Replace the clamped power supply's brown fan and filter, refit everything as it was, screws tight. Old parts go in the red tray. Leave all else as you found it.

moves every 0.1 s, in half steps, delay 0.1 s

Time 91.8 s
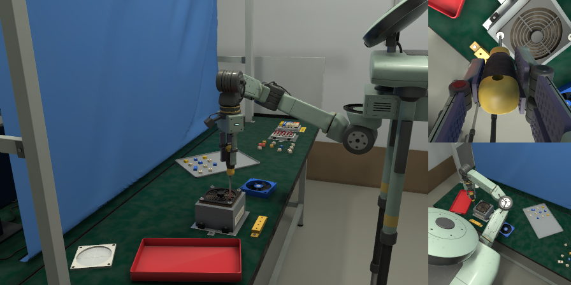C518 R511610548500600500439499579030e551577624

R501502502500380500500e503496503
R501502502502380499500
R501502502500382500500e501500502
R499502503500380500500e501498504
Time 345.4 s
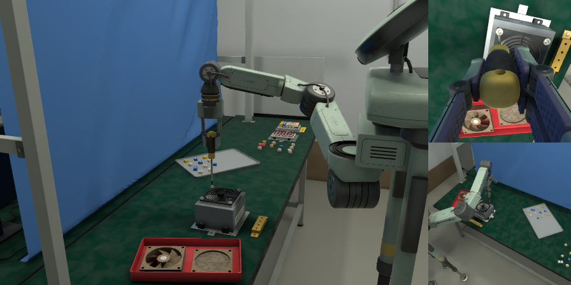C518 R495606580500600500600500498030e581570566

R491500480500388500500
R493500479500382500500
R493498479500384500500
R491498480500384500500
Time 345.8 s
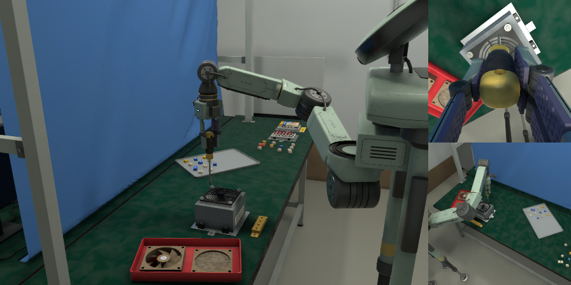C518 R494606576500600500568500573030e579575568

R491500480500384500500e490506501
R494502481500386500500e496500499
R494500481500382500500e490506501
R492500482500384500500e493498498
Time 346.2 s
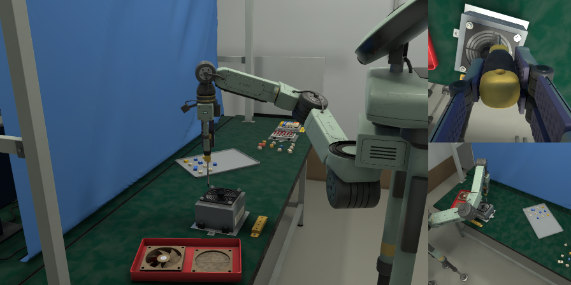C518 R492606572500600500489500599030e576576569

R492500482500386500500e493496498
R493498479500384500500e491500499
R493500479500384500500e495496497
R492500482500386500500e491500499
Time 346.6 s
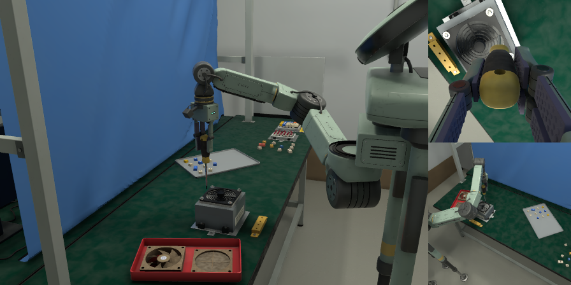C518 R490606567500600500418500557030e575575568

R492498482500384500500e491502499
R492500482500384500500e493498498
R491498480500382500500e489504499
R493498479500386500500e493496498
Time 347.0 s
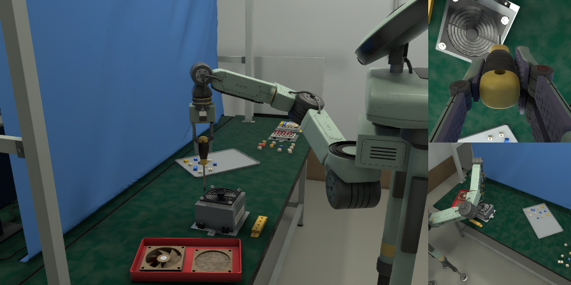C518 R488606564500600500403500474030e573576568

R493500479500384500500e493498498
R494500481500386500500e488510502
R492504484500398500500e483522506
R494508487500416500500
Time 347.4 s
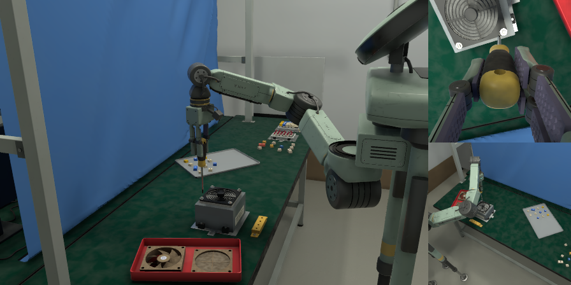C518 R487606559500600500455500411030e571578568

R497506492500452500500
hold
R500500500500498500500
hold
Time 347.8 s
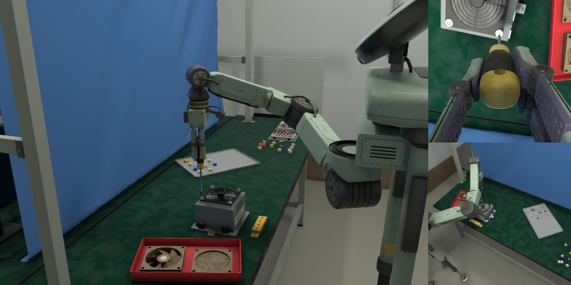C518 R486607558500600500484500401030e570580569

hold
R500504500e504494499
R502508499e508488497
R502510499e509486497
R500508500500508500500e509484495
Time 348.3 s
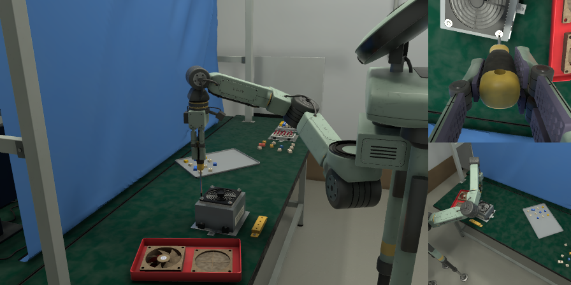C518 R486609558500600500484500401030e571578568

R498506501500546500500e508478493
R498506501500590500500
R499506503500614500500
R501506502500618500500e506484494
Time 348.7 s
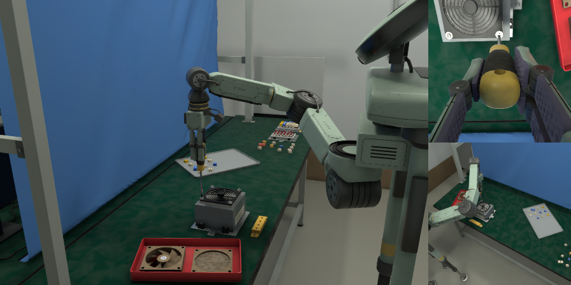C518 R486609558500600500443500418030e573572567

R501506502500618500500
R501506502500616500500
R501504502500616500500
R501504502500614500500e501494497
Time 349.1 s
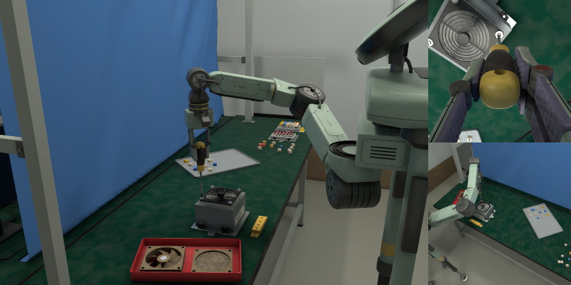C518 R487609558500600500401500490030e575567565

R501504502500616500500e499506503
R500504500500616500500e497508503
R500504500500616500500e501502502
R500504500500618500500e501504502
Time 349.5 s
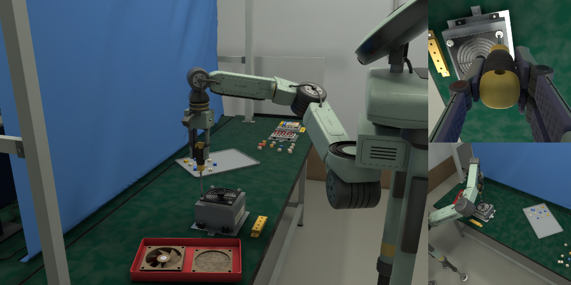C518 R487609558500600500427500569030e575568565

R503504501500616500500e503500501
R502504499500616500500e501504502
R502504499500618500500e498500501
R500504500500616500500e501504502
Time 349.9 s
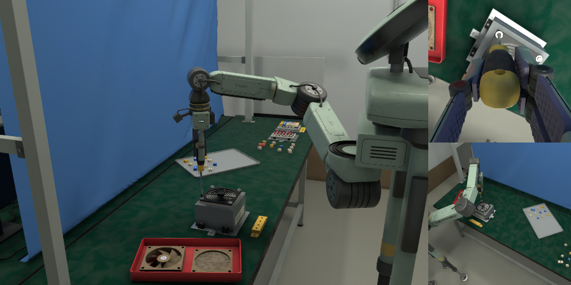C518 R487609558500600500505500600030e575568565

R500504500498614501500e500500500
R500504500498616501500e498502501
R499504498500616500500e500500500
R499504498500618500500e499504503
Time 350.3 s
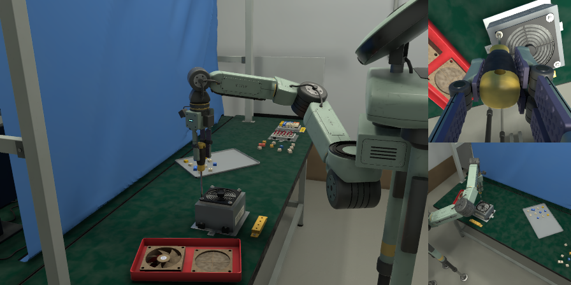C518 R487609558499600500578500562030e575568565

R499504498500618500500e498500501
R500504500498616501500e496502501
R498504501498614501500e498502501
R498504501498614501500e496504501
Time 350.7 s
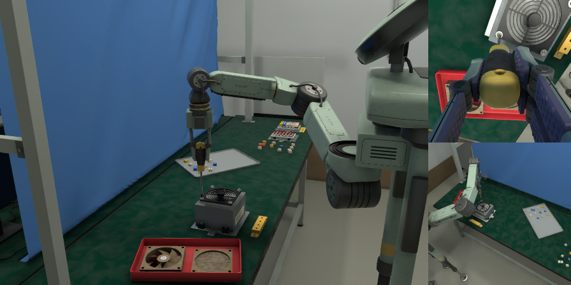C518 R487609558500600500598501480030e575568565

R497504499500614500500e498500501
R498504501500608500500
R498504501500570500500
R500504500500524500500
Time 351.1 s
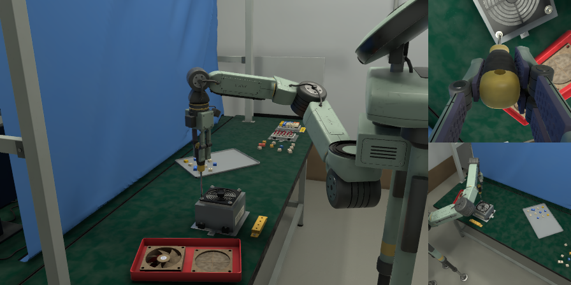C518 R487609558500600500555500416030e575566564

R500504500500504500500
hold
R500502500
R500496500
R500492500500492500500
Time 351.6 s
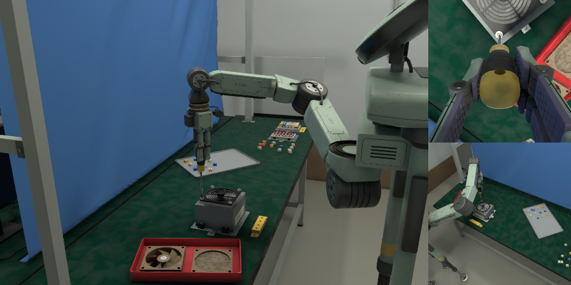C518 R487609558500600500550500414030e575565564

R500492500500450500500
R500496500500406500500
R500498500500384500500e489540516
R501498502500382500500
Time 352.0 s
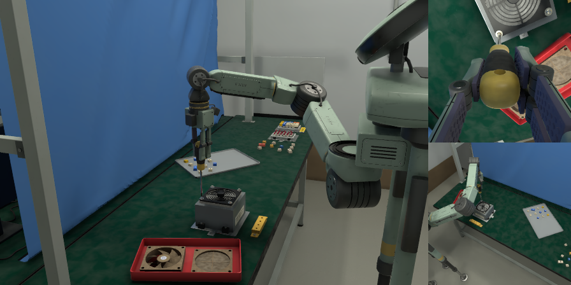C518 R487608558500600500584500445030e574570566

R501500502500378500500
R502500499500382500500
R502500499500382500500e493512504
R500500500502380499500e496504501
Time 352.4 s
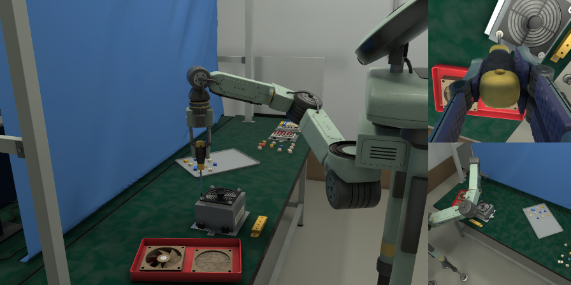C518 R487608558500600500595500531030e572576568

R499498503500380500500e500500500
R500500500500382500500e502498499
R500500500500382500500e500502500
R500500500500378500500e502496499
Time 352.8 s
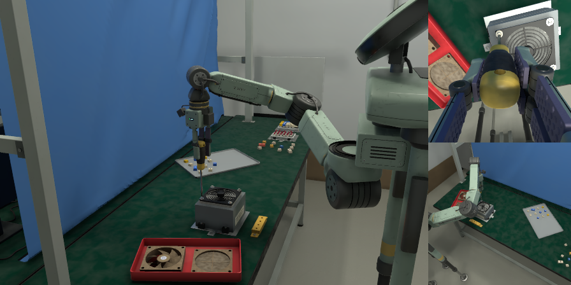C518 R487608558500600500537500593030e572577568

R498498501500380500500
R498498501500380500500e499496498
R498500501500382500500e499498498
R500500500500382500500e504496499
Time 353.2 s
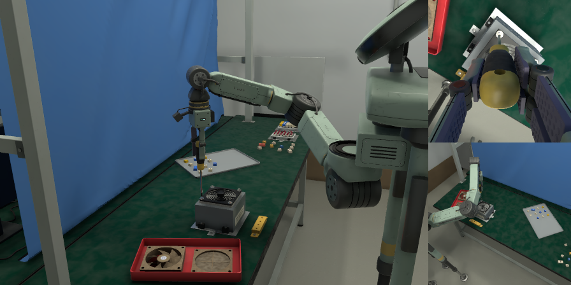C518 R487608558500600500451500587030e571576568

R500500500500378500500e500500500
R500500500500382500500e498502501
R497500499500380500500e497498499
R499498498500380500500
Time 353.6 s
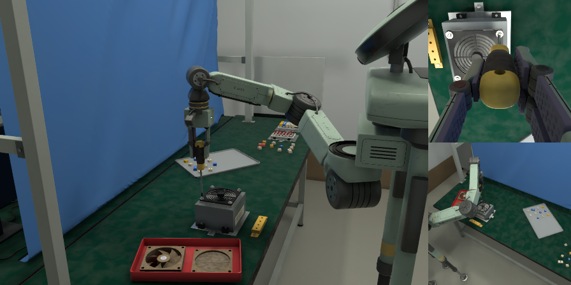C518 R486608558500600500401500516030e571576568

R499498498500382500500e500500500
R500502500500388500500e502496499
R500506500500428500500
R500510500500482500500
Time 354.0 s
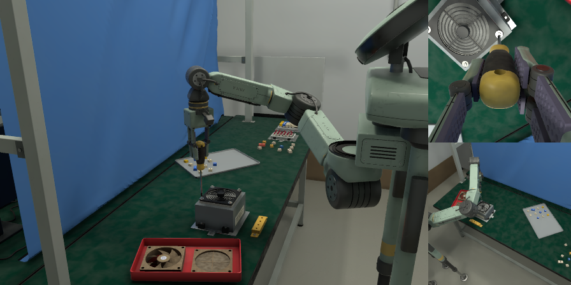C518 R486608558500600500421500439030e571577568

R500508500500544500500
R500504500500594500500
R501504502500616500500
R501504502500620500500e508480493
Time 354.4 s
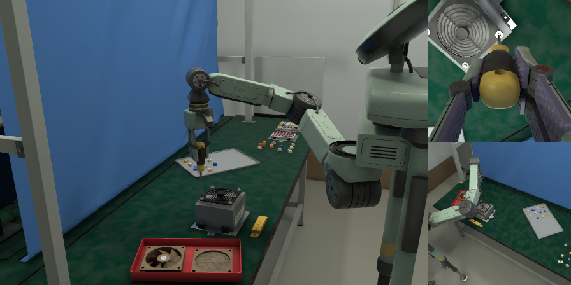C518 R486609558500600500403500476030e573573567

R501504502500618500500
R501504502500622500500
R503504501500622500500e508478491
R502504499500620500500e505492496
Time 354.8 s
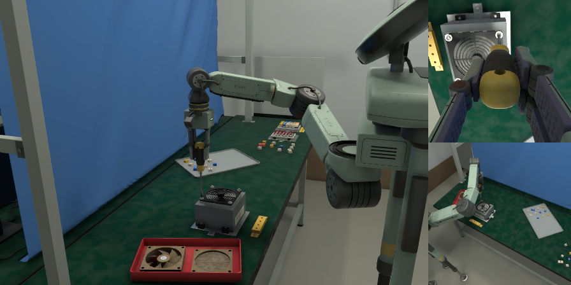C518 R487609558500600500420500560030e575568565

R502504499499620498500e501498497
R500504500499620498500e500500500
R500504500500622500500e499508504
R502504499500618500500e501502502
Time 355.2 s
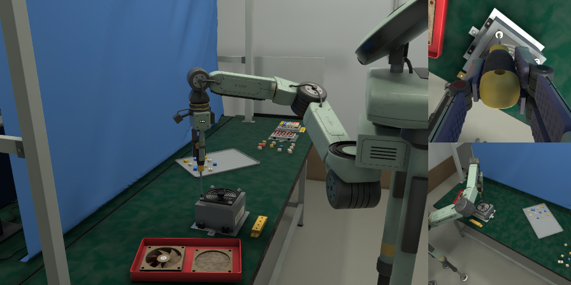C518 R487609558500600500496500600030e575568565

R502504499498620501500e501504502
R500504500500618500500e502498499
R500504500500622500500e498504501
R500504500500620500500e500500500
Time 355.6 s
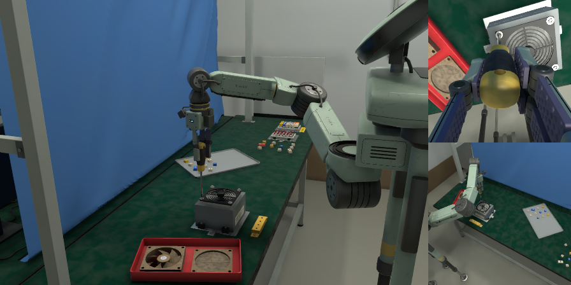C518 R487610558500600500575500566030e575568565

R500504500498620501500e501504502
R500504500500620500500e502496499
R500504500500622500500e501494497
R498504501500622500500e499506503
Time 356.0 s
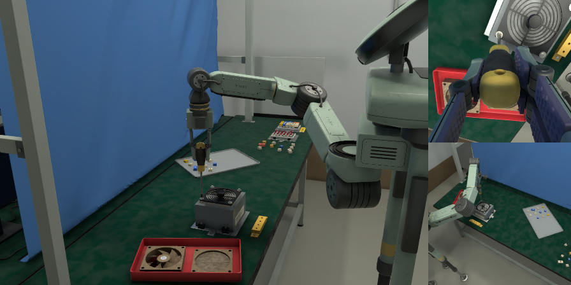C518 R487610558500600500599500483030e575567565

R498504501500618500500e498502501
R498504501500612500500
R500504500500572500500
R500504500500526500500
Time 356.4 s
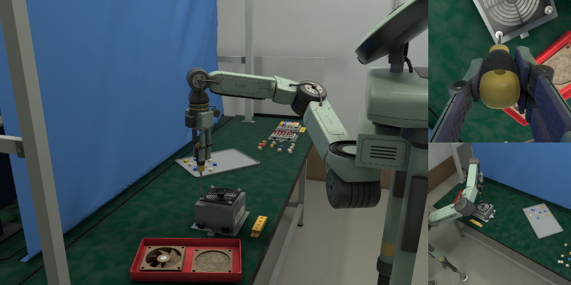C518 R487610558500600500554500416030e575565563

hold
hold
R500498500
R500492500500490500500
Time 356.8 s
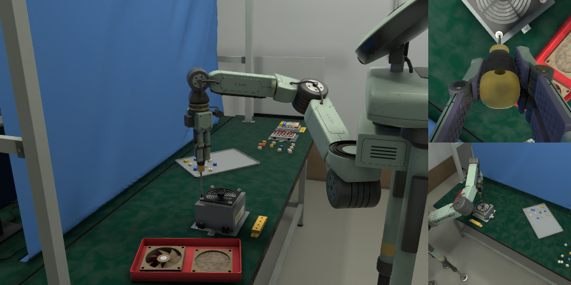C518 R487610557500600500550500413030e575565563

R500490500500450500500
R501494502500406500500
R501500502500384500500
R501500502500380500500
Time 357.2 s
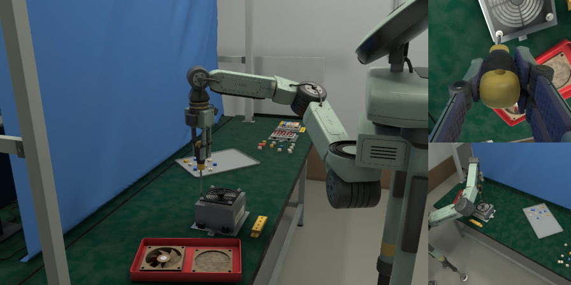C518 R487608558500600500589500454030e574569565

R502498499500378500500e486540515
R500500500500382500500
R500502500500382500500e492520507
R501500502502380499500e498502501
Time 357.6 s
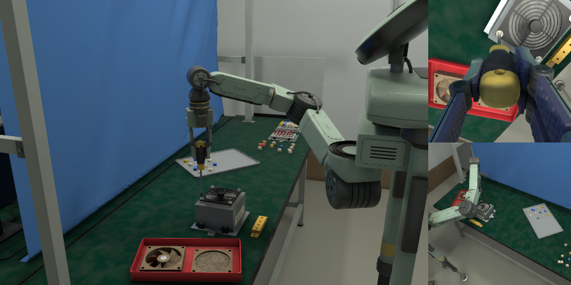C518 R487609558500600500591500541030e572576568

R500498500502380499500
R500498500500380500500e499496498
R500500500500382500500
R501498502500382500500e504494499
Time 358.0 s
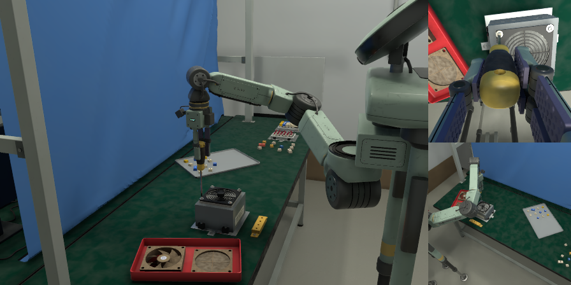C518 R487608558500600500525500597030e572577568

R498500501500382500500e500498500
R498500501500378500500e496504501
R498500501500378500500e500502500
R500500500500380500500
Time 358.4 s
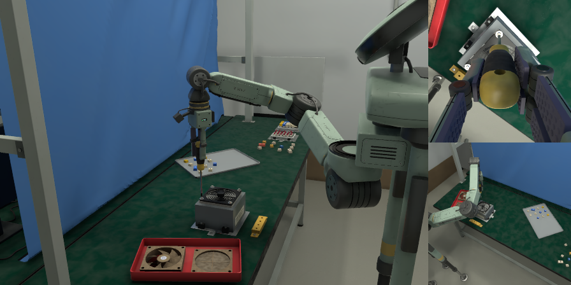C518 R487608558500600500441500581030e571577568

R500498500500380500500e501494497
R499500498500382500500
R499498498500380500500e501492497
R499500498500378500500e499496498
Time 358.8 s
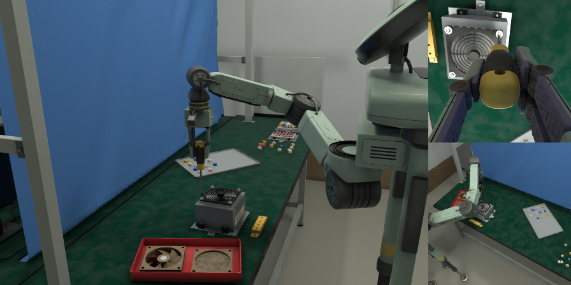C518 R486608558500600500400500506030e571577568

R500500500502380499500e499496498
R500502500500390500500e499496498
R500506500500430500500
R500510500500482500500
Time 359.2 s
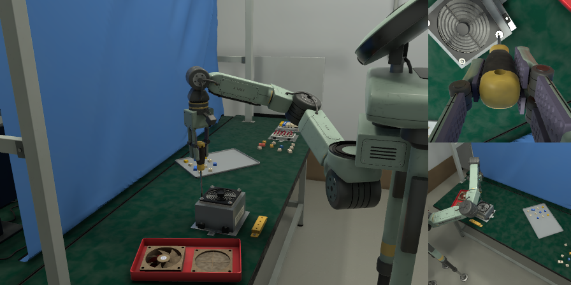C518 R486609558500600500423500437030e572576568

R500508500500546500500
R500504500500594500500
R501504502500614500500
R501504502500618500500e506480494
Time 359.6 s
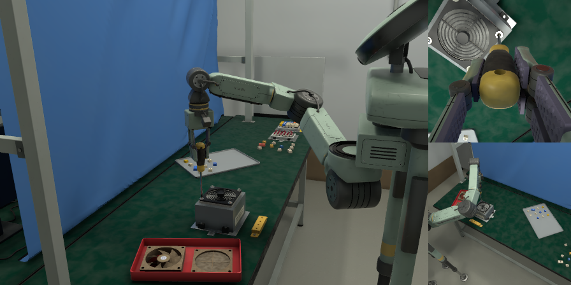C518 R486610558500600500401500487030e573572567

R501504502500618500500
R500504500500622500500
R502504499500622500500e504488494
R502504499500622500500
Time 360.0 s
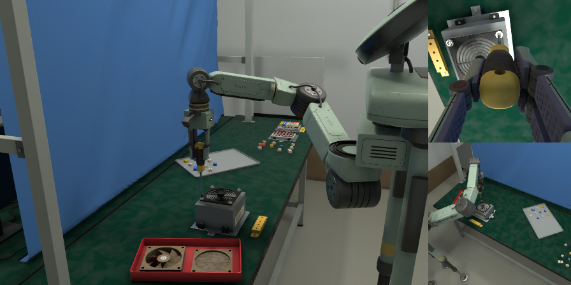C518 R487610558500600500427499569030e575568565

R501504502500620500500e501504502
R501504502500620500500
R500504500499620498500e499506503
R502504499500622500500
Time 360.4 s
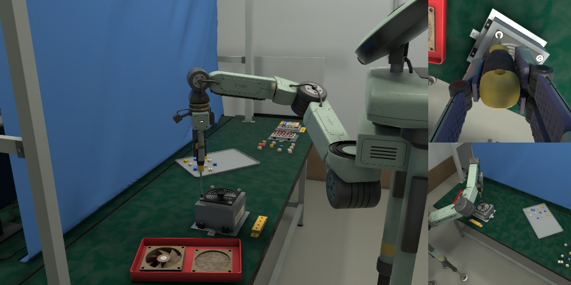C518 R487610558500600500508500600030e575568565

R502504499500618500500e501504502
R500504500500620500500e499508504
R500504500500622500500e497510505
R500504500500620500500e500500500
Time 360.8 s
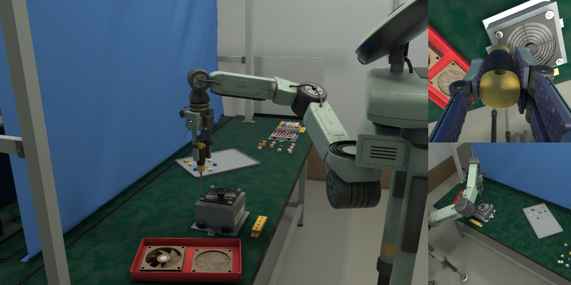C518 R487610558500600500582500558030e575568565

R500504500500622500500e500502500
R500504500500620500500e504498499
R500504500500620500500e500500500
R500504500500620500500e499504503
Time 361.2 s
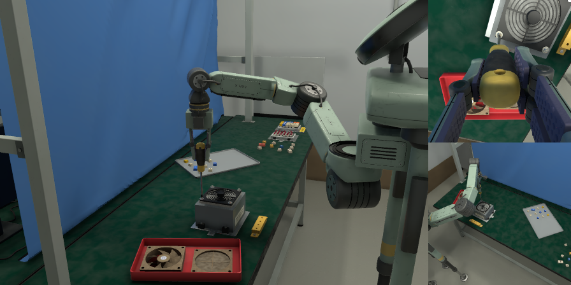C518 R487610558500600500596500472030e575568565

R498504501500618500500
R498504501500614500500
R500504500500572500500
R500504500
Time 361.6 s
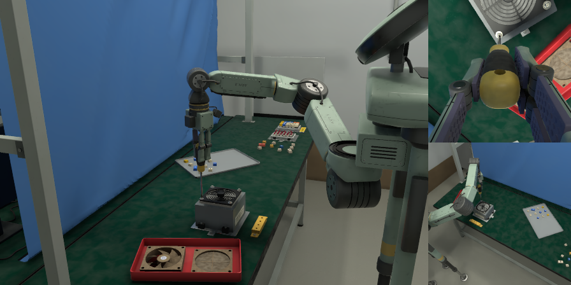C518 R487610558500600500552500415030e576564563

R500504500500504500500
hold
R500502500
R500498500
R500492500500492500500
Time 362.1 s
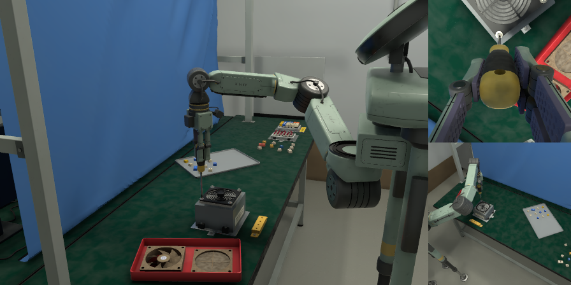C518 R487610558500600500550500413030e576564563

R500490500500450500500
R500494500500404500500e491536518
R501500502500384500500
R501500502500382500500
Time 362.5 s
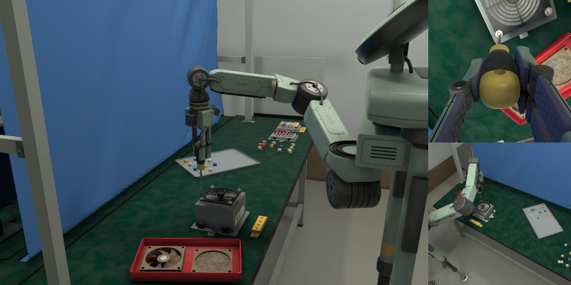C518 R487608558500600500584500445030e574569565

R500498500500378500500
R500500500500382500500
R500502500502380499500
R500500500502382499500e497510503
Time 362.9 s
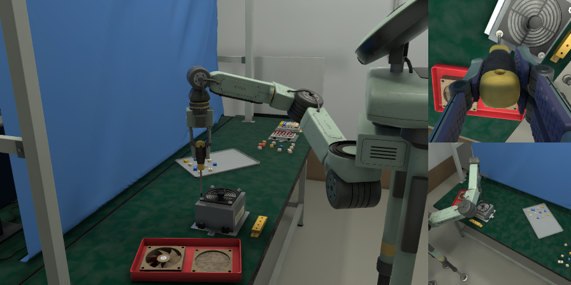C518 R487609558500600500595500531030e572576568

R501498502500380500500
R501498502500382500500e500498500
R500500500500380500500e502498499
R500500500500382500500e497498499
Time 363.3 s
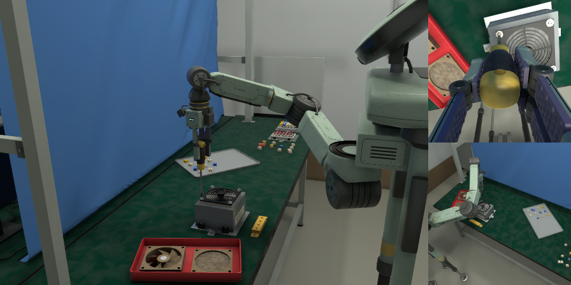C518 R487609558500600500537500593030e572577568

R498500501500380500500e499496498
R498500501500380500500
R500498500500378500500e499496498
R500500500500378500500
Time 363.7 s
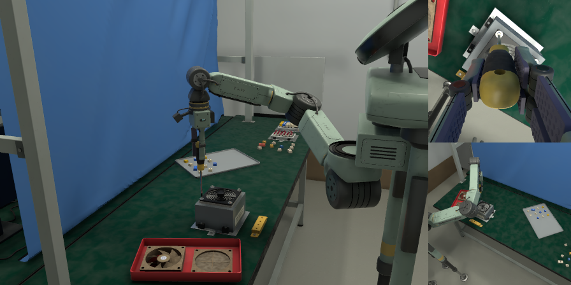C518 R487609558500600500450500587030e571577568

R500498500500382500500e501492497
R497500499500378500500e499494498
R500500500500380500500
R499500498500380500500e500502500
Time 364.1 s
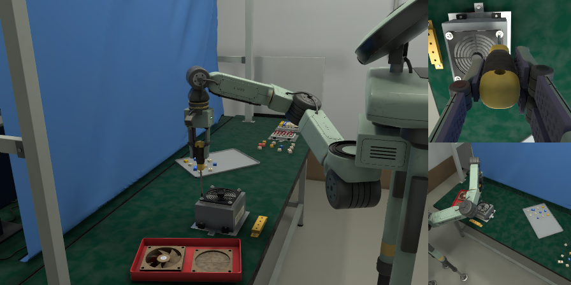C518 R486608558500600500401500517030e571577568

R499500498500380500500
R499500498502386499500e503490497
R500506500500430500500e507486496
R501510502500482500500
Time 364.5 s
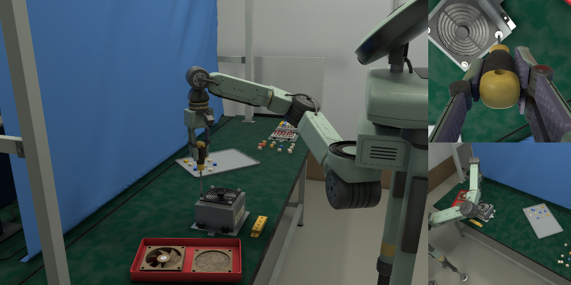C518 R486609558500600500421500439030e572576568

R501508502500544500500
R500504500500592500500
R501504502500616500500e508480493
R501504502500618500500
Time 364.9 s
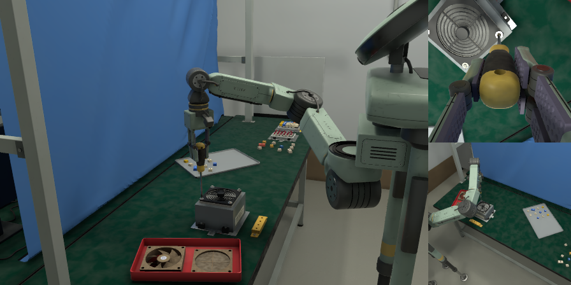C518 R486610558500600500403500475030e573572567

R501504502500616500500
R500504500500618500500e508476491
R502504499500620500500e503492497
R502504499500618500500e502498499
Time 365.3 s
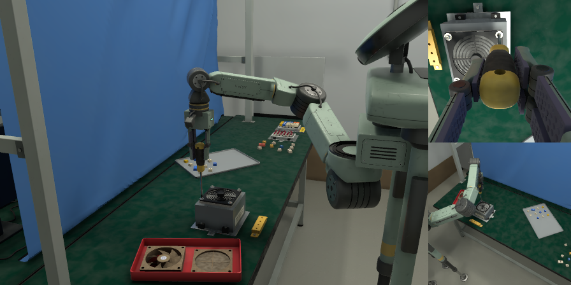C518 R487610558500600500419500558030e575568565

R501504502500618500500e501504502
R500504500499618498500e500500500
R500504500500616500500e501502502
R502504499500620500500e502498499
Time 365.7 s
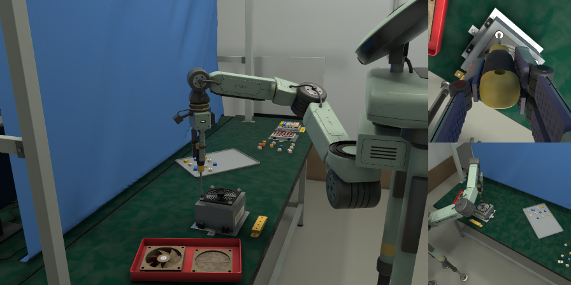C518 R487610558500600500491500600030e575568565

R502504499498622501500e501504502
R500504500498618501500e500500500
R499504498499616498500e498502501
R499504498500620500500e500500500
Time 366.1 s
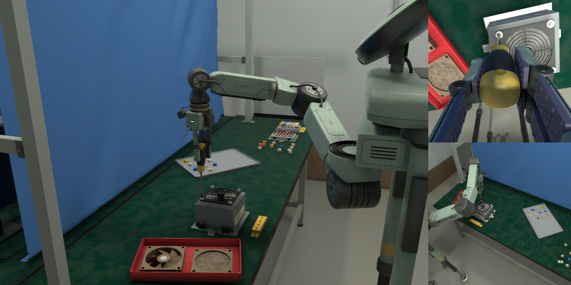C518 R487610558500600500572500570030e575568565

R499504498500618500500e501504502
R500504500498616501500e501504502
R500504500498594501500
R500504500500576500500e499504503
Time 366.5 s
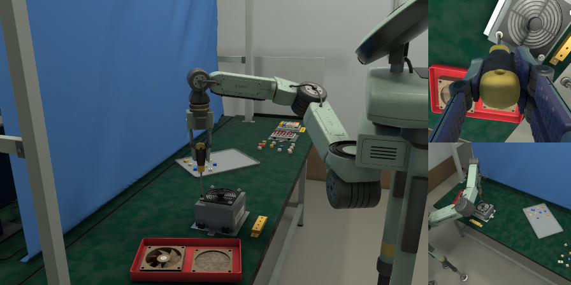C518 R487610558500600500600500493030e575567564

R498504501500568500500e496512506
R498504501500564500500
R500504500500564500500
R500504500500566500500
